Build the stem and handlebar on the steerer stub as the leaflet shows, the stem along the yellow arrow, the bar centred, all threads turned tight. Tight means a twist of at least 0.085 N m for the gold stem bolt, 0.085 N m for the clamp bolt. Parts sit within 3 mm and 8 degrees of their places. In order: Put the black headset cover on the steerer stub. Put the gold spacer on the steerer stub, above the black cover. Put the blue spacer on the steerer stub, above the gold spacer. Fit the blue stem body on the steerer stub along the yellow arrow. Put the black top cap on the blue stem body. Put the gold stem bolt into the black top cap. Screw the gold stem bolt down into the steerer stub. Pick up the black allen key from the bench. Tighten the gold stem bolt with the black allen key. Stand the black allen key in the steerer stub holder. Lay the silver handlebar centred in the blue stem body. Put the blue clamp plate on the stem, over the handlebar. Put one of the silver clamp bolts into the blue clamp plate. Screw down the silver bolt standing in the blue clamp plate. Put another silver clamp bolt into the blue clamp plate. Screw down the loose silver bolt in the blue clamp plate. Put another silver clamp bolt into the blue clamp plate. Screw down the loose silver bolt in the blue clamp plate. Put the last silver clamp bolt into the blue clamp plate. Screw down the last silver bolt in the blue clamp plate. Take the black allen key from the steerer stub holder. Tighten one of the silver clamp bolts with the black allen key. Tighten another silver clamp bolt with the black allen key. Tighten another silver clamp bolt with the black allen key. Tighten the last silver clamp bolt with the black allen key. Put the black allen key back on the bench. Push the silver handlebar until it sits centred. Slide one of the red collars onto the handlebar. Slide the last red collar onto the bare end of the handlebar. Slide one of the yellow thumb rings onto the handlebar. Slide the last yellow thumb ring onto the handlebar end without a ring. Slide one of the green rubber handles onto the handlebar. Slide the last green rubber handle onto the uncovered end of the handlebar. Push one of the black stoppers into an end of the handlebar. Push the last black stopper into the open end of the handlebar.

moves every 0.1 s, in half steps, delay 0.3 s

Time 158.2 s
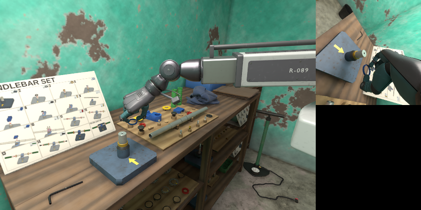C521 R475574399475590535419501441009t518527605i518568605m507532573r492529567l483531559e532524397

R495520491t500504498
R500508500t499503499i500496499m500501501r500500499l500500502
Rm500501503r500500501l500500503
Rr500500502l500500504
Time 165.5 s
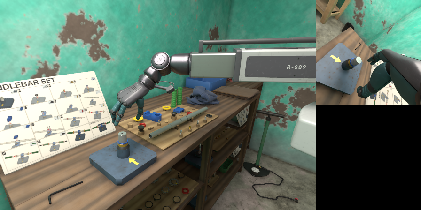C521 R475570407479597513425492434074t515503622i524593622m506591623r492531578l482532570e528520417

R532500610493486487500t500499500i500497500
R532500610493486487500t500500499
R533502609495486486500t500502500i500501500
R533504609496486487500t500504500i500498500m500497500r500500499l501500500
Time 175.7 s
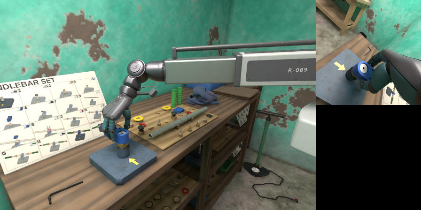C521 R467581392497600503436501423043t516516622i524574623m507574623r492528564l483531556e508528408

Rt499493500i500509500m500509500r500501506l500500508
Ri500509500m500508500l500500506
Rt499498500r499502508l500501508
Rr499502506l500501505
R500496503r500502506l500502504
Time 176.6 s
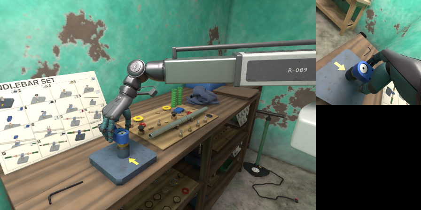C521 R467580392497600503436501423060t515510622i524585623m507585623r492531577l482533567e508526408

R500470503l500500501
Rl500500501
hold
hold
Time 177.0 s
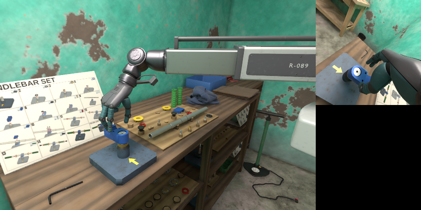C521 R467570392497600503436501423060t515510622i524585623m507585623r492531578l482532570e508518408

Rt500499500i499501500m499500499
Rt500495500i498505499m499490497
Rt500488501i495512498m498470488
Rt500483500i494515496m499458474
Rt500485499i494513496m500466471
Rm501482480
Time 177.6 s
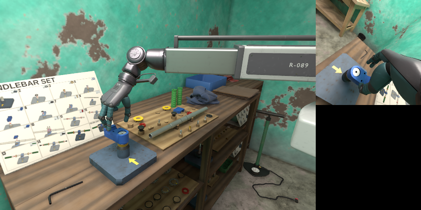C521 R466570392497600503436501423061t515505622i522591622m505573620r492531578l482532570e508518408

Rm501494491
Rm501496493
hold
R511494512t500505500i499497501
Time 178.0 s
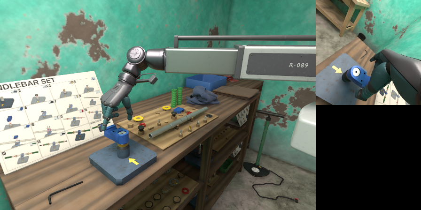C521 R466570392497600503436501423065t515491622i516603619m506539592r492531578l482532570e508518408

R529488528t500509501i499494502
R549482544500500503500t500511500i500491502
R566478559503502503500t500510499i500490502
R576482569503502503500t500511492i500491498
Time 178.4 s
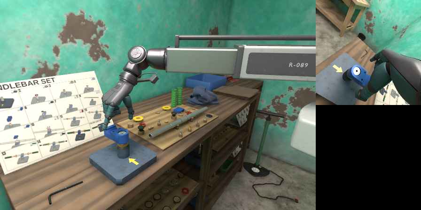C521 R469569394497600503436500423059t515495622i515601619m506536587r492531578l482532570e510517411

R580490571503502503500t500511488i500491494
R580494571504502504500t500509487i500491488
R580498571506504503500i501490486
R580500571504504502500t501506495i500496493
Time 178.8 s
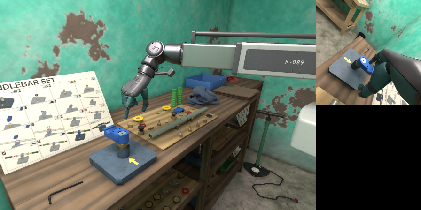C521 R485565408494600505435500424038t515509615i515588619m506536587r492531578l482532570e527514420

R578500572504502502500i501496495
R578500572504502502500t500505499i500497500m500500499r500500499
R580500573504502504500t500501500i500499498m500500499
R580500573504502504500t500502500i500499500
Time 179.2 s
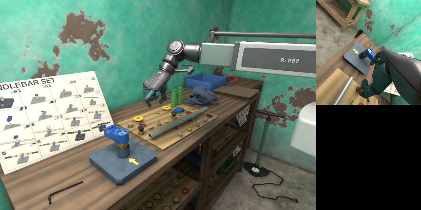C521 R502565423490599508433500426026t516517607i516580607m506536587r492531578l482532570e545514430

R580500571504504502500t501506499i501495499m500499498r500499497l501500498
R578502572504504502500t500499500i500501500m500500501r499500500l500500501
R580502573504502502500t501502499i501496498m500500499r500500499l501500500
R580500573506502503500t500496500i500502499m500501501r500500501l500500502
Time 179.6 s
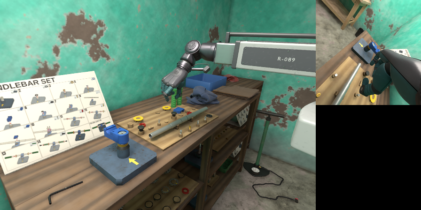C521 R520565438487599511431499427021t516520606i516577606m506536586r492531578l482532570e563514440

R580500571506504503500t500498500
R580500571504504502500
R580502573504504502500m500500501
R580506573504502502500
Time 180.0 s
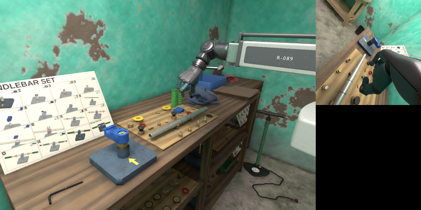C521 R537565454484598515430499429022t516519606i517576605m506536586r491531578l482532570e579515450

R578512572504502502500
R574528568504504502500
R566550562504502502500
R555570553503502500500
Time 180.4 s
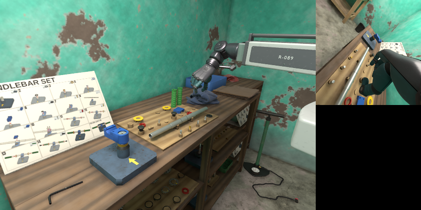C521 R554566469481597518428499430023t516519606i517577605m506536587r491531578l482532571e594516461

R545586543503502500500
R536592535
R533592532
R526584528500502500500
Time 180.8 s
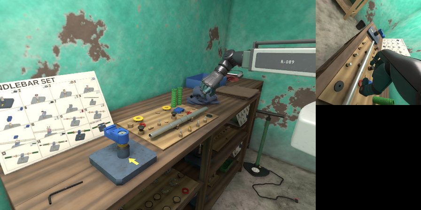C521 R567580480479596520427499431023t516519606i517577605m506536587r491531578l482532571e605528469

R513566520
R502540511
R500516506501500499500
hold
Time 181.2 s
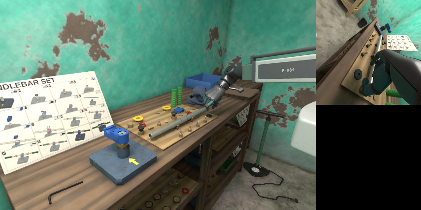C521 R572598486479596520427498432023t516519606i517577605m506536587r491531578l482532571e609543475

R500500500
hold
hold
R501496501497496497500
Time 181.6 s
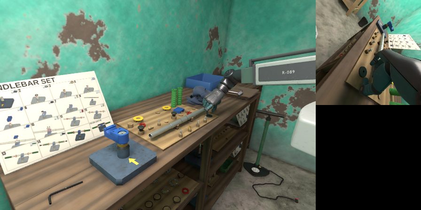C521 R572600486479596521427499432023t516519606i517577605m506536587r491531578l482532571e609544475

R501490501493494493500
R501490501489492488500
R501494501488490487500
R500504503488490490500
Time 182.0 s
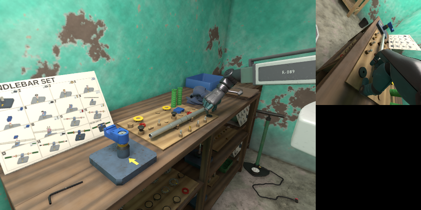C521 R572599486481597518428499430023t516519606i517577605m506536587r491531578l482532571e608543476

R499512501492494494500
R499510501497498497500
hold
hold
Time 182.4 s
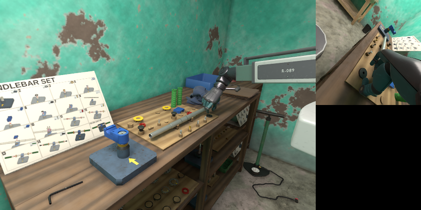C521 R573600486488599509433499426023t516519606i517577605m506536587r491531578l482532571e604543482

R499512501
R497522503
R497526506499500499500
R498524504
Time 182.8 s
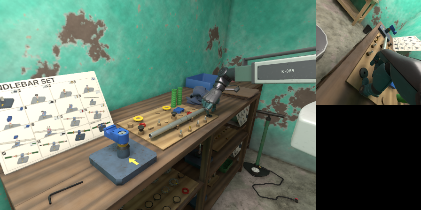C521 R573601485488599509433499426023t516519606i517577605m506536587r491531578l482532571e603545482

R500516503
hold
R499502501
Rt500503499i500497501
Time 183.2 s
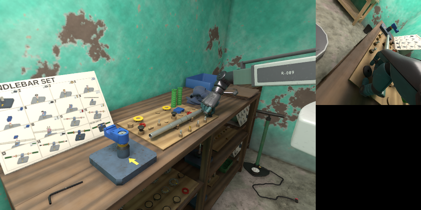C521 R572606486489599509433499426023t516519606i517577605m506536587r491531578l482532571e603548483

Rt500504498i500495500
hold
Rt501504499i501495500
Rt501505499i500495500
Rt501504500
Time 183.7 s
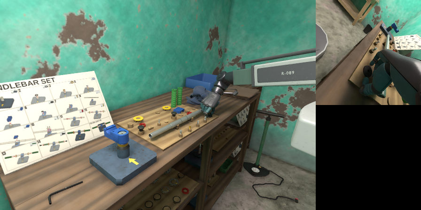C521 R572606486489599509433499426019t516522605i517575605m506536587r491531578l482532571e602548483

Ri501496500
Rt500499500i500499500
Rt500501499i501497499m500499497r500499497l501500498
Rt500502499i500496499m500498496r500499496l502499496
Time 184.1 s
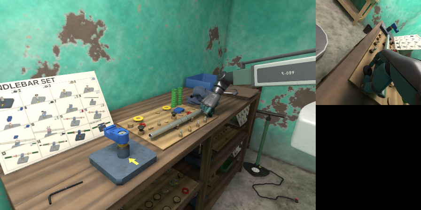C521 R572606486489599509433499426013t517526604i517571605m506536587r491531578l482532571e602548483

Rt500504499m500498496r500499496
Ri500496499m500498496r500499496l502499496
Rm500498496r500499496l501499496
Rm500499496r500499496
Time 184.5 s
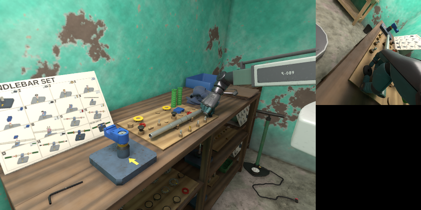C521 R572606486489599509433499426012t517525604i517570605m507535584r492530576l482531568e602549483

Rm500499496r500499496l501500497
R501498501t501504499m500499496r500499496l501500497
R501492501m500499496r500499496
R500486503
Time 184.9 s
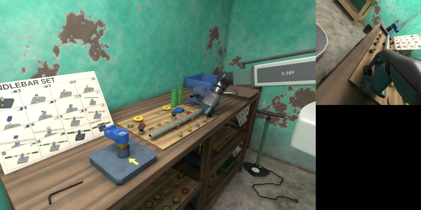C521 R572606486489599509433499426011t517525604i517570605m507533579r492529572l483530563e602548483

R500484503i500496499m500500497r500500497l500501499
R499488501
R500494500
hold
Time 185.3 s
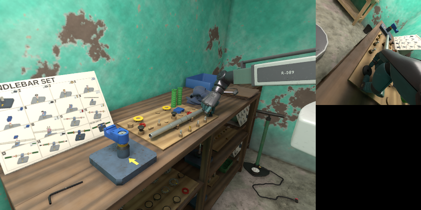C521 R572604486489599509433499426010t517526604i517569605m507532575r492528569l483530560e603547483

R500500503t500505498r500501498
hold
hold
R500490500i501496499r500500497l501500500
